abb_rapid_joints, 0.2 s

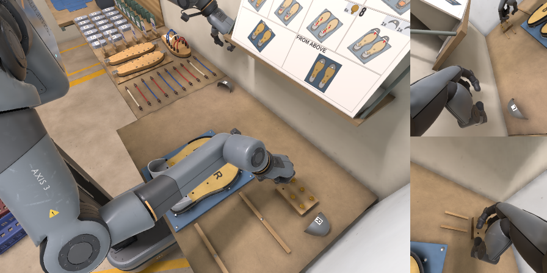R joints -11 36 -12 101 9 -52 43, 492 -404 925, 0 1 -100, 94 -35 -1, 8, tips 17 29 108, 25 63 109, 6 44 75, -13 40 66. L joints 65 50 -79 90 78 -32 -17, 653 78 1057, 21 5 -98, -37 93 -3, 12, tips 17 -26 107, 26 -66 109, 6 -44 75, -13 -40 66. Torso joints 861. Base. Camera 199 -577 1529, 27 54 -79, 86 -51 -6
T_ROB_R: MoveAbsJ [-10.7,36.5,-11.9,101.0,8.9,-52.4,43.1], vmax, fine, tool0;
T_ROB_R: g_MoveTo 8.0;
T_ROB_R: Set_thumb [17.4,29.0,107.6];
T_ROB_R: Set_index [25.4,63.4,109.1];
T_ROB_R: Set_middle [5.6,43.5,74.6];
T_ROB_R: Set_ring [-13.1,40.2,66.4];
T_ROB_L: MoveAbsJ [64.5,50.4,-79.1,90.3,77.8,-32.1,-17.5], vmax, fine, tool0;
T_ROB_L: g_MoveTo 12.2;
T_ROB_L: Set_thumb [17.4,-26.4,107.3];
T_ROB_L: Set_index [25.7,-66.4,109.1];
T_ROB_L: Set_middle [5.6,-43.8,74.6];
T_ROB_L: Set_ring [-13.1,-40.4,66.2];
Set_torso [860.5];
Set_base [0.0,0.0,0.0];

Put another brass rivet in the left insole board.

T_ROB_R: MoveAbsJ [-4.0,36.1,-10.9,92.3,9.9,-52.2,43.5], vmax, fine, tool0;
T_ROB_R: g_MoveTo 7.8;
T_ROB_R: Set_thumb [17.3,28.8,107.6];
T_ROB_R: Set_index [25.4,63.3,109.0];
T_ROB_R: Set_middle [5.6,43.5,74.5];
T_ROB_R: Set_ring [-13.2,40.2,66.6];
T_ROB_L: MoveAbsJ [64.5,50.5,-79.1,90.3,77.9,-32.1,-17.5], vmax, fine, tool0;
T_ROB_L: g_MoveTo 12.4;
T_ROB_L: Set_thumb [17.4,-26.6,107.3];
T_ROB_L: Set_index [25.9,-66.7,109.0];
T_ROB_L: Set_middle [5.6,-43.8,74.7];
T_ROB_L: Set_ring [-13.2,-40.4,66.3];
